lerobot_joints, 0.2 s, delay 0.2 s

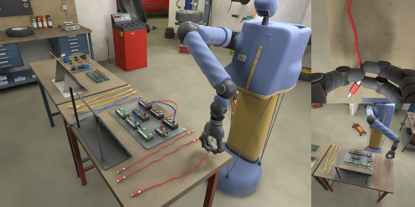R joints 106 -6 -118 82 -63 19 -87, 754 233 41, 1 0 -100, -7 -100 0, 0, tips 0 -10 158, 15 8 160, -15 7 159. Torso joints 691. Base. Camera 1508 723 830, -53 -68 -51, -79 61 1
{"j1.pos": 105.6, "j2.pos": -5.9, "j3.pos": -117.7, "j4.pos": 82.2, "j5.pos": -62.6, "j6.pos": 18.5, "j7.pos": -86.7, "grip.pos": 0, "thumb_x.pos": 0.0, "thumb_y.pos": -9.6, "thumb_z.pos": 158.1, "index_x.pos": 15.2, "index_y.pos": 8.0, "index_z.pos": 159.5, "middle_x.pos": -15.2, "middle_y.pos": 7.2, "middle_z.pos": 159.1, "t1.pos": 690.9, "forward.pos": 0.0, "left.pos": 0.0, "turn_left.pos": 0.0}

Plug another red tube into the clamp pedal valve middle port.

{"j1.pos": 106.1, "j2.pos": -5.5, "j3.pos": -117.3, "j4.pos": 82.8, "j5.pos": -62.9, "j6.pos": 18.8, "j7.pos": -86.6, "grip.pos": 0, "thumb_x.pos": 0.0, "thumb_y.pos": 9.4, "thumb_z.pos": 144.0, "index_x.pos": 15.2, "index_y.pos": -8.3, "index_z.pos": 149.4, "middle_x.pos": -15.2, "middle_y.pos": -6.4, "middle_z.pos": 150.0, "t1.pos": 691.3, "forward.pos": 0.0, "left.pos": 0.0, "turn_left.pos": 0.0}
